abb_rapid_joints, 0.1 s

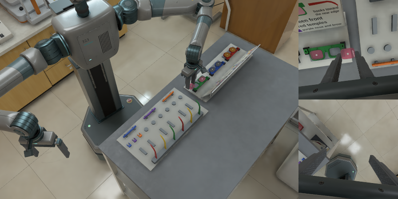R joints 112 73 -98 109 -79 100 -103, 502 -468 266, 0 1 -100, -64 -77 0, 128. L joints 79 67 -90 123 81 -83 66, 478 356 62, 0 -1 -100, 16 -99 1, 40. Torso joints 738. Base. Camera 1179 -359 1316, -50 30 -81, 59 80 -7
T_ROB_R: MoveAbsJ [112.3,73.2,-97.8,109.3,-79.2,100.4,-103.3], vmax, fine, tool0;
T_ROB_R: g_MoveTo 128.0;
T_ROB_L: MoveAbsJ [78.9,66.8,-90.3,123.0,80.8,-83.0,66.0], vmax, fine, tool0;
T_ROB_L: g_MoveTo 39.8;
Set_torso [738.2];
Set_base [0.0,0.0,0.0];

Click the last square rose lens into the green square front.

T_ROB_R: MoveAbsJ [112.3,73.2,-97.8,109.2,-79.2,100.4,-103.4], vmax, fine, tool0;
T_ROB_L: MoveAbsJ [76.9,71.1,-90.8,121.2,79.1,-80.8,60.4], vmax, fine, tool0;
T_ROB_L: g_MoveTo 34.8;
Set_base [0.1,0.0,0.0];
